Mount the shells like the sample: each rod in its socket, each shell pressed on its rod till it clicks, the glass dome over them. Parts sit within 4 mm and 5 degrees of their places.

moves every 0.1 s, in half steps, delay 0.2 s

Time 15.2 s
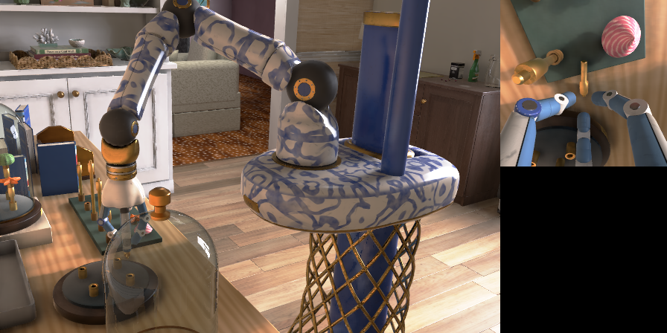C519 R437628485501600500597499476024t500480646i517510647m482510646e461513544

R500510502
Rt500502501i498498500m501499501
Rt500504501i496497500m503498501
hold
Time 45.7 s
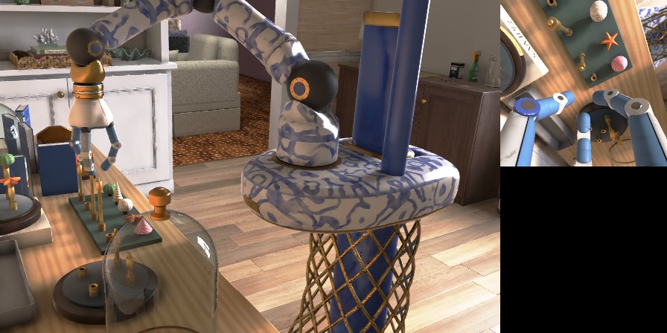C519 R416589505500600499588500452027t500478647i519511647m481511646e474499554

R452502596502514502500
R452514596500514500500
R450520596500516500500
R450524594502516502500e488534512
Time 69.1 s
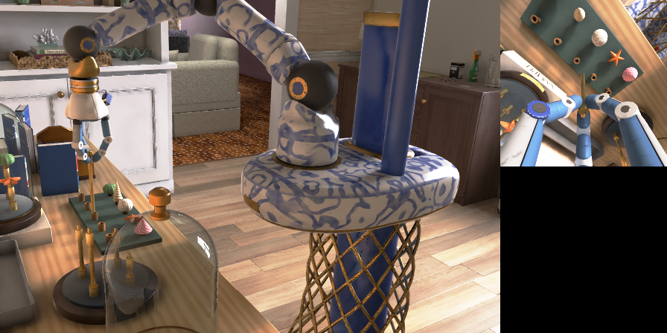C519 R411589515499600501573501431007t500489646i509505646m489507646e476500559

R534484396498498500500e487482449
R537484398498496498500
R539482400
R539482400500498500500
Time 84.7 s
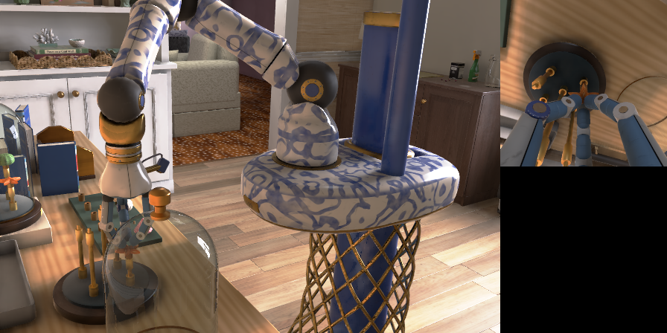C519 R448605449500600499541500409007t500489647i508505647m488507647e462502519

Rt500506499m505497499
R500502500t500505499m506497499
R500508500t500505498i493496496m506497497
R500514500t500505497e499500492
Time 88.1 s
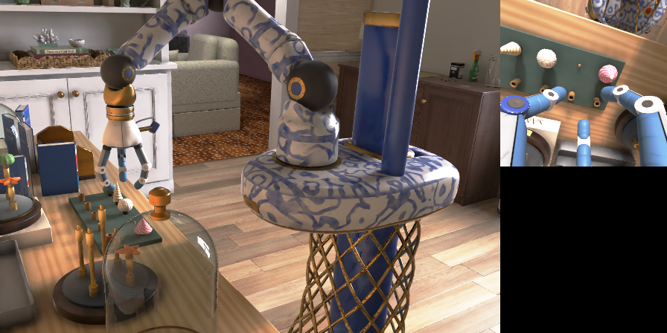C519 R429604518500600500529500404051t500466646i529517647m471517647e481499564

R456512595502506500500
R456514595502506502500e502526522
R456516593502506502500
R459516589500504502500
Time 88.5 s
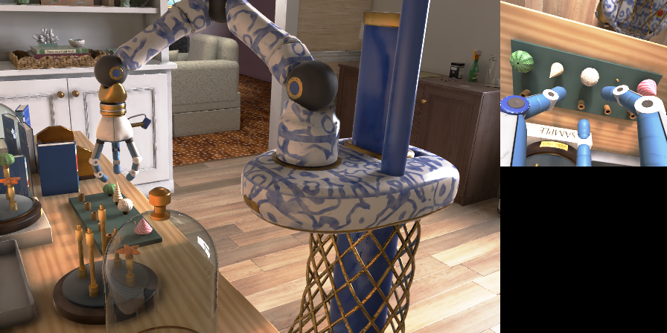C519 R419607539500600500525499403051t500466646i529517647m471517647e483506573

R462518582500504502500
R470518562502504502500
R481516540502504502500
R491508518
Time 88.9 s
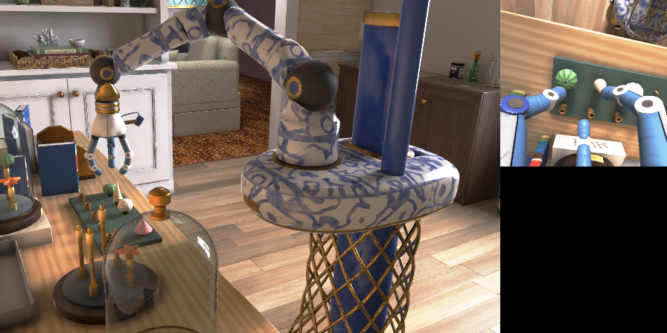C519 R410611559500600499521499402051t500466646i529517647m471517647e482514577

hold
R500500500
hold
R500502500
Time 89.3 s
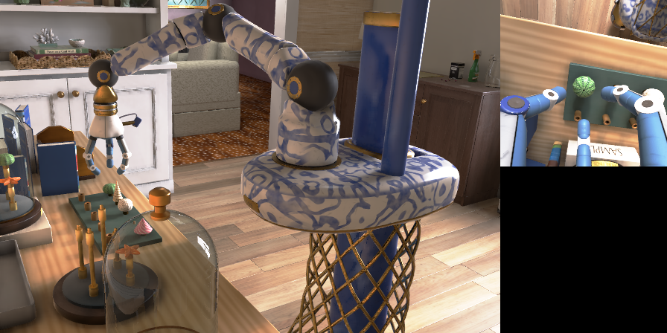C519 R408613564500600500519500402051t500466646i529517647m471517647e481517578

R500514498
R500530498
R500544500
R500550500
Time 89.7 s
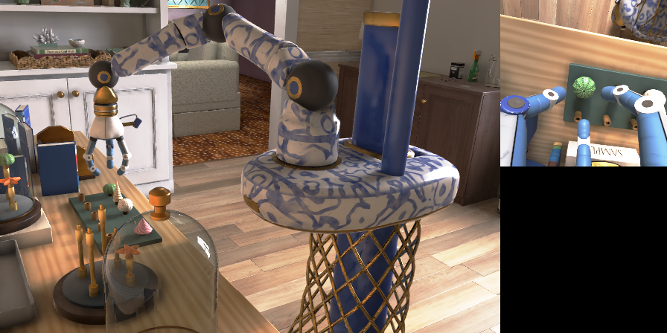C519 R408614564500600500519500402051t500466646i529517647m471517647e481518578

R500544500
R500532498
R500516500
R500506500
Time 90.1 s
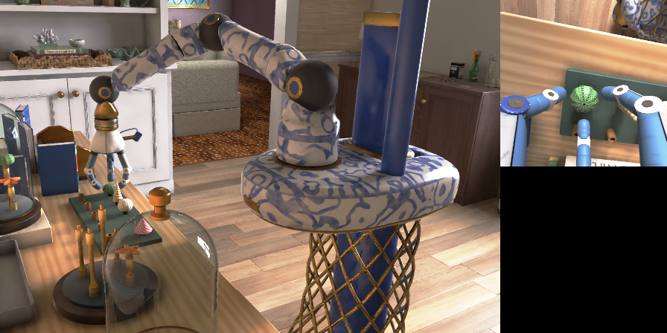C519 R408624565500600500519500402051t500466646i529517647m471517647e479524578

hold
Rt500503500i497499500m503498500
Rt500505500i496497500m504497500
Ri496497500m504497500
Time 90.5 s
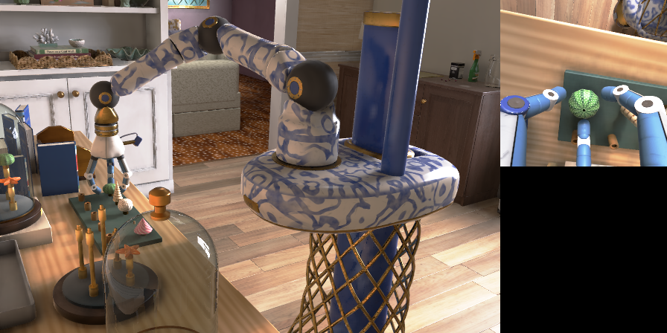C519 R407627564500600500519501402051t500466646i529517647m471517647e478525578

Rt500505500i496497500m505497500
Rt500505500i495498500m505498500
Rt500505500i495498500m505498500
Rt500499500i499500500m502499500
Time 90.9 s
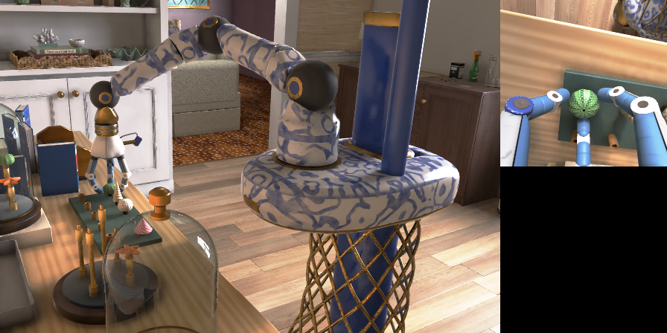C519 R407627564499600500519501402040t500472646i525514647m476514647e478525578

Rt500504498i494496497m507496497
Rt500509496i487492494m513492494
Rt500514495i483490492m517490492
R502496500
R502482500
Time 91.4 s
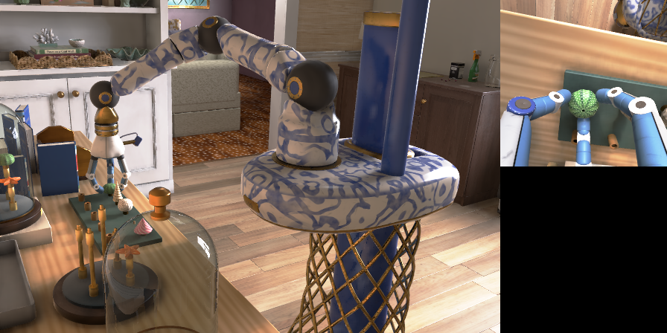C519 R407627564499600500519501402036t500474646i523513646m478513646e478525578

R501466496
R503446485
R509432470
R517434444e509444482
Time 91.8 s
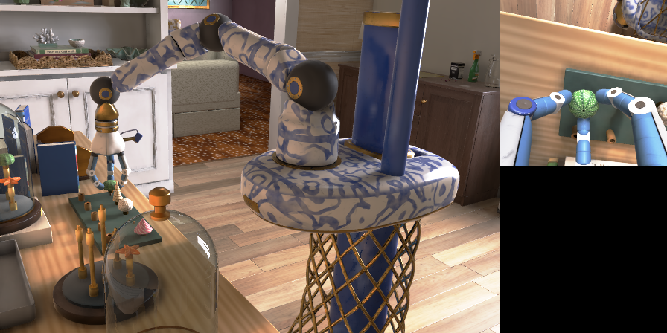C519 R408623564499600500519501402034t500475646i522513646m478512646e479523578

R521442425500498498500e506444475
R525452414e503450471
R528460408
R528466406498498500500
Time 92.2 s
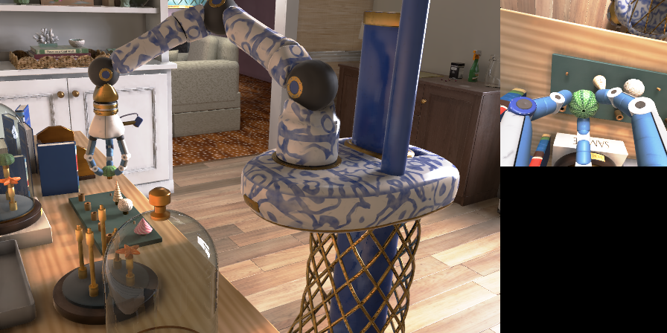C519 R411609553499600501520501402034t500475646i522513646m478512646e482511575

R528472406
R530474403500498498500
R530476403500498498500
R528480404
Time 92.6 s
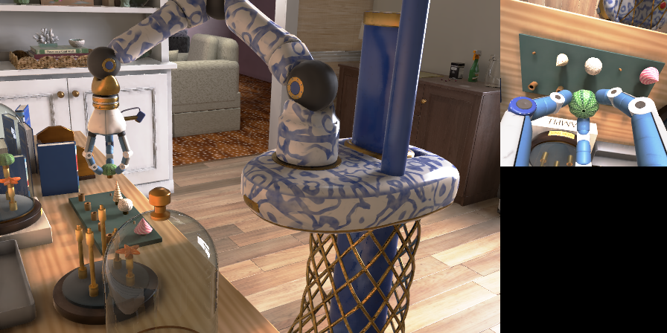C519 R417601532499600500521501402034t500475646i522513646m478512646e481502568

R530482403498498498500
R530482403
R530482403e485480448
R530482403500498500500
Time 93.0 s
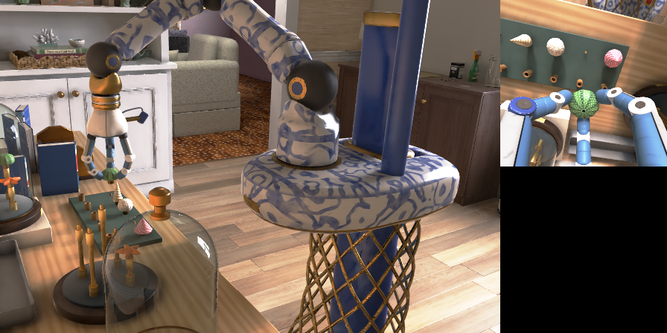C519 R423597511499600500522501403034t500475646i522513646m478512646e478497559

R530482403
R530482403
R530484403498498498500
R528488408
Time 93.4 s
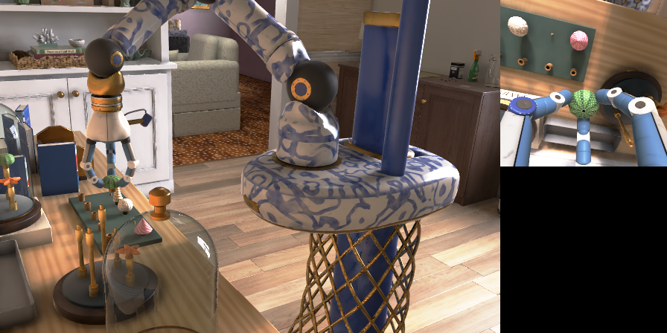C519 R430593489499600501523501403034t500475646i522513646m478512646e475493547

R526490416
R521496435
R515502457500498500500
R506502479
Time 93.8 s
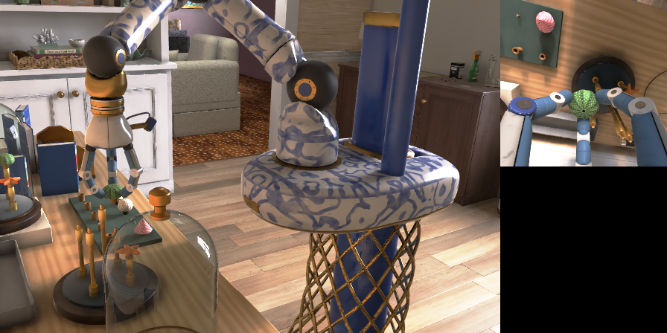C519 R436590469500600500524500403034t500475646i522513646m478512646e471493535

R501500494498500500500
hold
hold
hold
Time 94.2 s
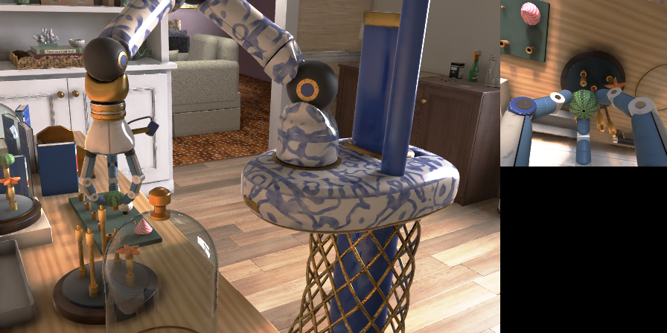C519 R438590463500600500525500403034t500475646i522513646m478512646e469494531

R500514500
R500528500
R498536500
R500536500
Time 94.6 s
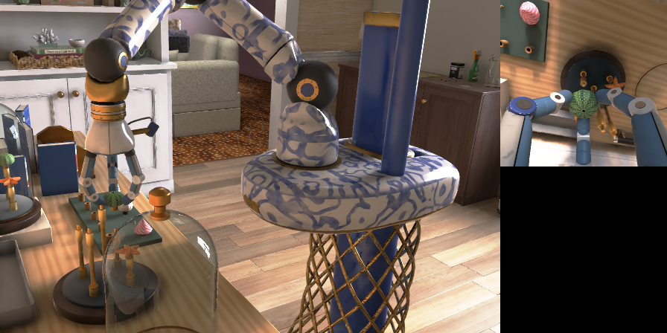C519 R438592463500600499525500403034t500475646i522513646m478512646e469494531

R500530502
R500522500
R500518500
R500516502
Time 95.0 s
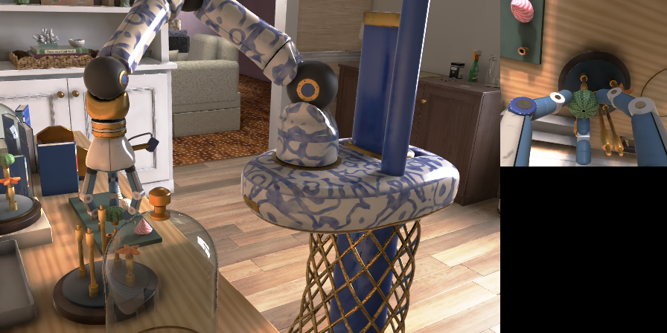C519 R438599463500600500525500403034t500475646i522513646m478512646e466498530

Rm517492492
hold
hold
hold
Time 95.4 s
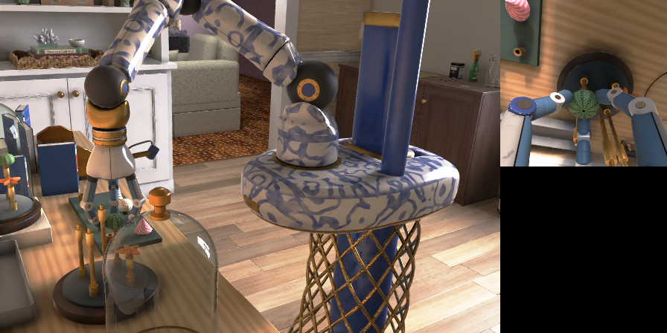C519 R438602463500600500525500403034t500475646i522513646m478512646e465499529

Rt500506498i492495497m508495497
Rt500501500i499500500m500499500
Rt500499500i501501500m499500500
Rt500498500i501501500m499501500
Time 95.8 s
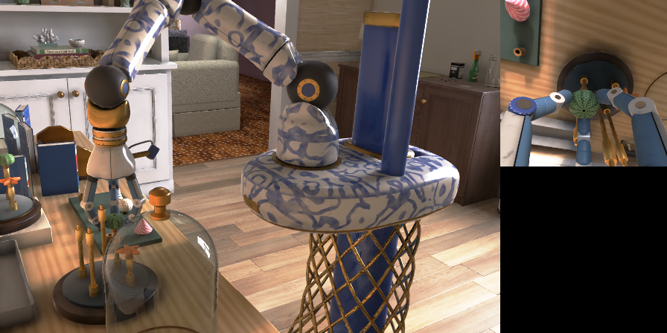C519 R438602463499600499525500403035t500475646i523513646m478513646e465499529

Rt500498500i502501500m499501500
Rt500497500i502501500m498501500
Ri503501500m497502500
Rm497502500
Rt500498500i501501500
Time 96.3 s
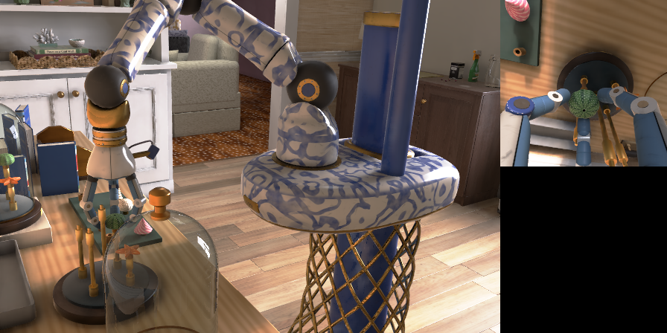C519 R438602463500600500525500403041t500471646i525514647m476514647e465499529

hold
R500494500t500506500i494497500m506497500
R500482500t500512500i490494500m511494500
R500474500t500512500i489494500m511494500e512482498
R502472500t500512500i489494500m511493500e512482498
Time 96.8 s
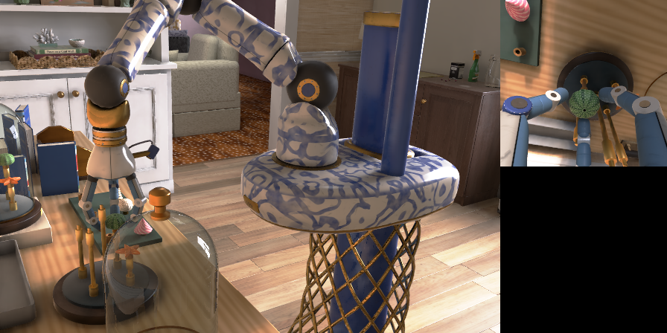C519 R438602463500600500525500403044t500470647i526515647m474515647e465499529

R502478498t500506497i491495496m509495496
R500490500t500518491i478487486m522487486
Rt500502500i498499500m502499500
Rt500507498i491495496m509495496
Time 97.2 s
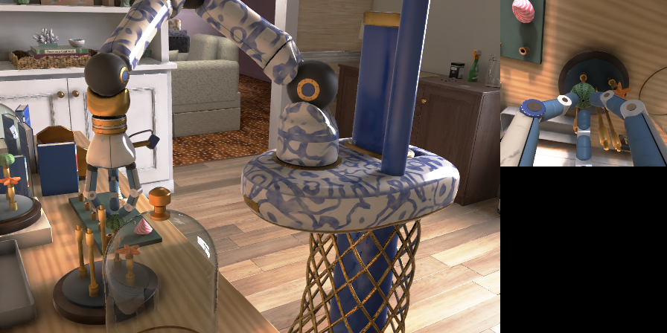C519 R438596463499600500525500403015t500485646i514508646m487508647e467496530

Rt500494504i506504505m494504505
Rt500500502i501501503m499500503
Ri501501503
Rt500503501i498499501m502499501
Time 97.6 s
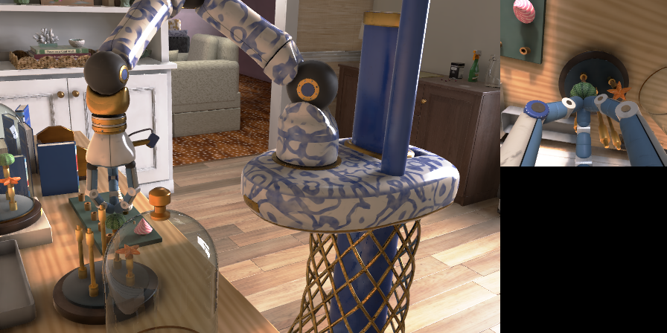C519 R438596463500600500525500403001t500491644i507504643m493504644e467496530

Rt500504500i496498500m504498500
Rt500504500i496498500m505498500
Rt500505500i496498500m504498500
Rt500504498i495497497m505497497
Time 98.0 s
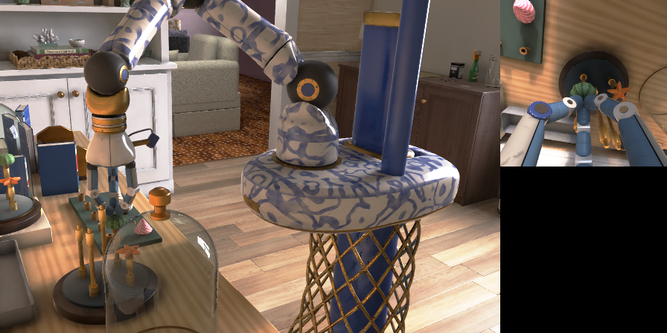C519 R438596463500600500525500403002t500491646i508504647m493504647e467496530

R500504500t500505497i494496496m506496496
R500510500t500505497i493496496m507496496
R500516500t500505498
R500518500
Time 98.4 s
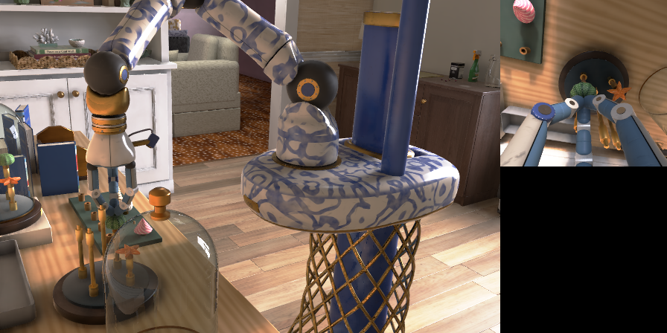C519 R438597463500600499525500403000t500493647i507504647m494504647e467496530

R500524502t500510495i488494493m512494493
R500530502t500521487i475486481m525486481
R500532502t500530479i465480467m535480467
R500532502502500498500t500530478i465480466m535480465
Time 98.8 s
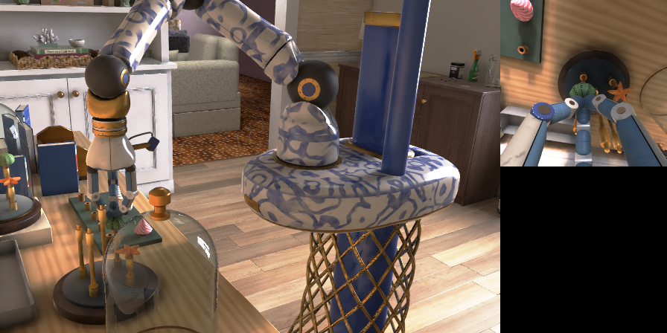C519 R438598463499600499525499403000t500492647i506503647m494503647e467497529

R500532502t500529479m535480466
hold
hold
R500518502
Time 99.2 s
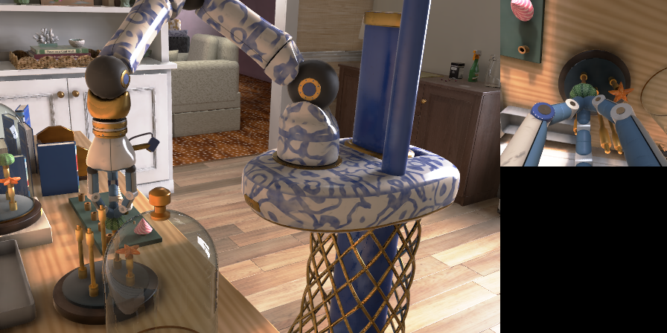C519 R438598463498600500525500403000t500494646i505503646m495503646e466497529

R500504502
R500484502
R503468504
R503470520500506500500
R503488540500514500500t500528480i466481468m534480467
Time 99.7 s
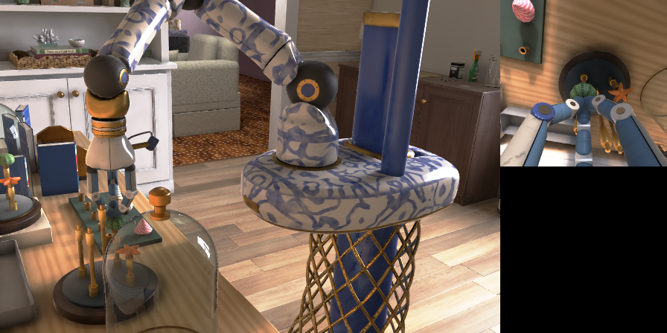C519 R438597463499600500525500403000t500494646i505503646m495503646e467496530

R503508564500524500500t500516488i477487480m523487480
R506526582500530500500t500492498i503502496m497501496
R508538590500532500500t500475501i522513501m478513501
R507544588500532498500i524514501m476514501e521492537
